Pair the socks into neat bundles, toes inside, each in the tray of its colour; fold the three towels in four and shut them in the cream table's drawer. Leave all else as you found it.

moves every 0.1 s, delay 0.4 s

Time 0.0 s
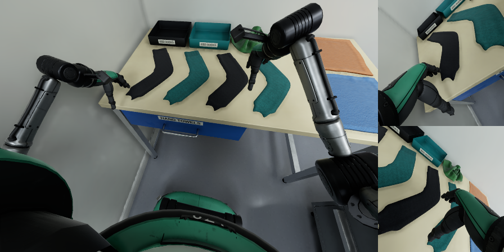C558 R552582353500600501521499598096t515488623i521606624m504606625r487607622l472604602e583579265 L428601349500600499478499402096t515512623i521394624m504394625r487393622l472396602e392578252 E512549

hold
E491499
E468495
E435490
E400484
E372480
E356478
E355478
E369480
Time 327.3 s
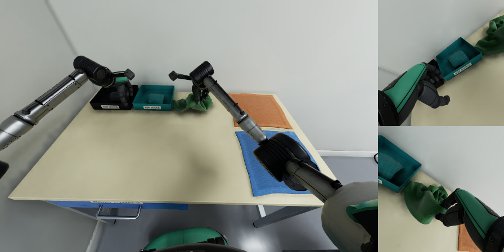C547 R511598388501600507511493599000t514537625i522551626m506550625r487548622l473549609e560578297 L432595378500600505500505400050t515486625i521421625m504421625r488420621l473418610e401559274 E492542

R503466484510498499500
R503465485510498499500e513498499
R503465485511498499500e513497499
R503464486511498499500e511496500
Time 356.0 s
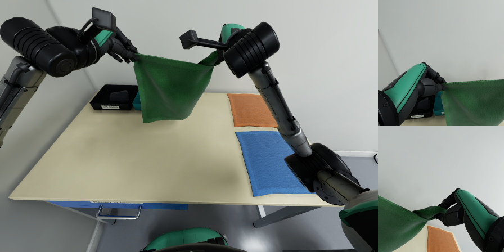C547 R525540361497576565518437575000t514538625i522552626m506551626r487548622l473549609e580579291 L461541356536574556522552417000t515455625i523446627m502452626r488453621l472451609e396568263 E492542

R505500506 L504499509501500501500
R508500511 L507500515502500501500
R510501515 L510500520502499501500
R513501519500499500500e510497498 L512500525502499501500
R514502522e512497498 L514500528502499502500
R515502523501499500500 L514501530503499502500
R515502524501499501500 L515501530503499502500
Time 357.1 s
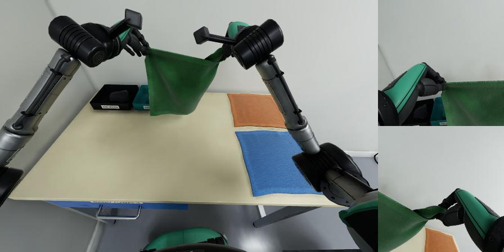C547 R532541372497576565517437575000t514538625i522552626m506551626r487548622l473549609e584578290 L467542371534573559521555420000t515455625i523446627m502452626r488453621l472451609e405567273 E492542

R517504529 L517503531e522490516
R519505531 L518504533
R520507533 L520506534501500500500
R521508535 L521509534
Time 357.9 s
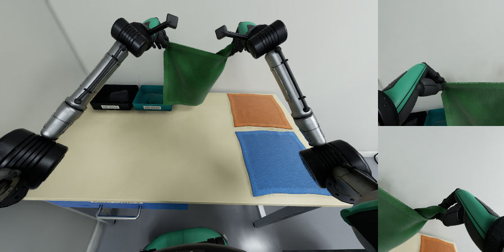C547 R545544394495576564516437576000t514538625i522552626m506551626r487548622l473549609e586575291 L480544396531571563521559422000t515454625i523446627m502451626r488453621l472451609e423562286 E492542

R504518502 L503519502
R501523494499500500500e508509489 L501523494499500500500
R499528486498499500500 L499527486498501500500
R499530481498499500500 L498530482e486520488
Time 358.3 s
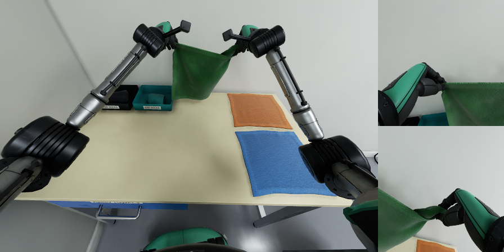C547 R551549406495576564516437576000t514538625i522552626m506551626r487548622l473549609e585573292 L487549407531571563521559422000t515454625i523446627m502451626r488453621l472451609e434558290 E492542

R499529479498500500500 L498530480498501500500
R499526479498500500500 L498527479
R499524478497500500500 L498524478498501500500
R499523477 L497523478498501500500
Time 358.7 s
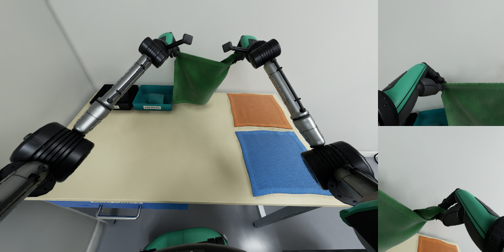C547 R552558405495577563516438577000t514538625i522552626m506551626r487548622l473549609e588576289 L488558406531572562521558421000t515454625i523446627m502451626r488453621l472451609e434563288 E492542

R498522476498499500500 L498521477498501500500
R498521475498499500500 L497521475498501500500
R498520473497500500500 L497521474498501500500
R497521473497500500500 L496521474497501500500e485513484
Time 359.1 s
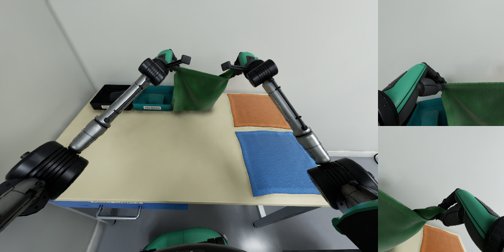C547 R552569397494579561515440578000t514538625i522552626m506551626r487548622l473549609e591582281 L487570398532573560520557420000t515454625i523446627m502451626r488453621l472451609e429571283 E492542

R497521474 L497521474e485511484
R498521475498499500500 L497521475498501500500e486511483
R498521475497499501500 L498521475498501500500
R498521475497500501500 L497522476497501500500
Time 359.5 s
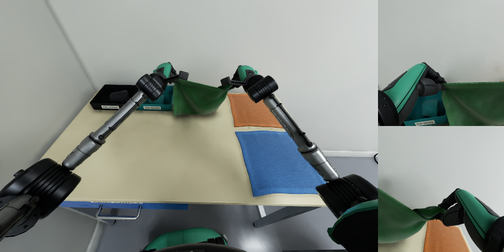C547 R551578387494580559515442580000t514538625i522552626m506551626r487548622l473549609e595586272 L486578388533575558519555418000t515454625i523446627m502451626r488453621l472451609e424579276 E492542

R498522475497500500500 L497522476497501500500
R498522475496500500500 L497522476497501501500
R498522475496499500500e508500480 L497522476497501501500
R498521476497499500500e508500479 L498522476497502500500
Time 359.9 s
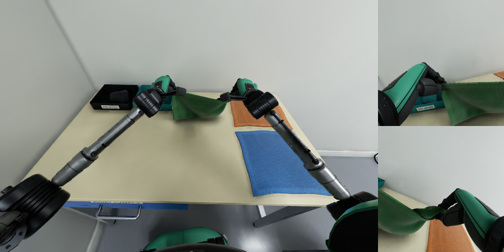C547 R550587376493582557515445582000t514538625i522552626m506551626r487548622l473549609e598589263 L485587377533577555518552417000t515454625i523446627m502451626r488453621l472451609e419583269 E492542

R498522476497499500500e506500479 L498522476497502500500
R498522476497500500500e504501479 L498521476497501500500
R498519478497500500500 L498519478497501500500
R498517480497500500500 L497518481497501500500
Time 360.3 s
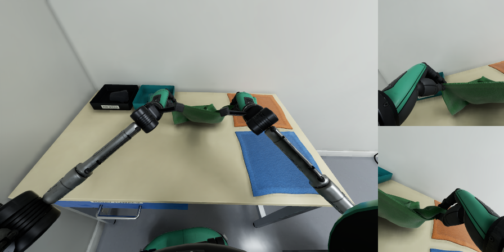C547 R549596366493585553515448584000t514538625i522552626m506551626r487548622l473549609e600590254 L484596367533579552517549414000t515454625i523446627m502451626r488453621l472451609e415588261 E492542

R499513485 L498513486
R499510489498500500500 L499509490
L500504495
R500501498
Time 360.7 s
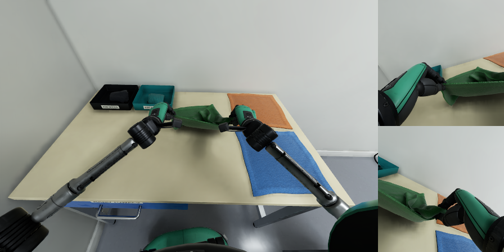C547 R549604357492586550514451586000t514538625i522552626m506551626r487548622l473549609e602590246 L484604358534581548515545412000t515454625i523446627m502451626r488453621l472451609e411590254 E492542

hold
hold
hold
L500500499
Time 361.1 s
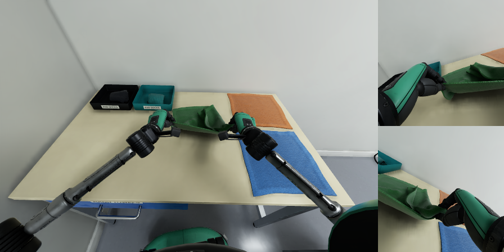C547 R548608352492587548514453587000t514538625i522552626m506551626r487548622l473549609e603591242 L483608353535581547515544412000t515454625i523446627m502451626r488453621l472451609e410592250 E492542

R500501498 L499501497499500500500
R499503495 L499504494
R498505490499499500500 L498506491499501501500
R498507486 L498509487499501501500
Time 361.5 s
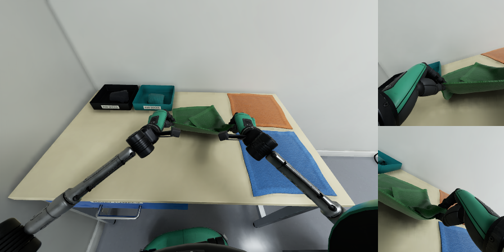C547 R548608352492588548514454587000t514538625i522552626m506551626r487548622l473549609e603591242 L483609353535582546515544411000t515454625i523446627m502451626r488453621l472451609e410591250 E492542

R499508484498500500500 L497510484498501501500e491498490
R498509482498500500500 L497513482e491499489
R497509481498500500500 L497513482498501501500e492499488
R497510481498499500500 L497514481498501501500e493501486
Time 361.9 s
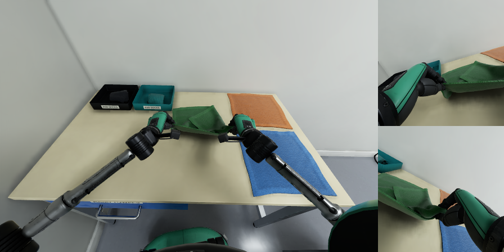C547 R548610350492588547514454588000t514538625i522552626m506551626r487548622l473549609e603591240 L483610351534582545514543411000t515454625i523446627m502451626r488453621l472451609e409592248 E492542

R498509481498499500500 L497513481498501501500
R498510481498500500500 L497514481498501501500
R498509483498500500500 L497512483
R498508485498500500500 L497510486499500501500
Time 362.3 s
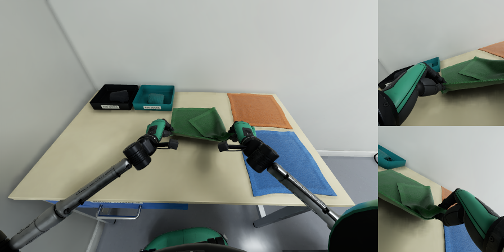C547 R547613343492589545514456589000t514538625i522552626m506551626r487548622l473549609e603590234 L482615344534584543513541410000t515454625i523446627m502451626r488453621l472451609e406592244 E492542

R499506489 L498508489498500501500
R499504492499500500500 L499505492
L499503496
hold
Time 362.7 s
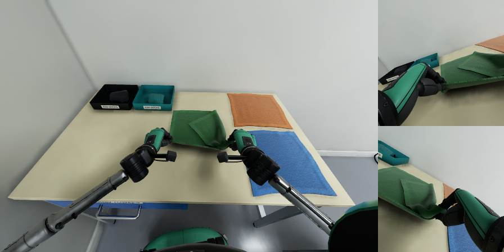C547 R546617336491590543514458590000t514538625i522552626m506551626r487548622l473549609e604589228 L481620337533585541511540409000t515454625i523446627m502451626r488453621l472451609e404592238 E492542

R500500499 L499500500
hold
hold
Rt507539478i496475487m499488493r500501500l499502500
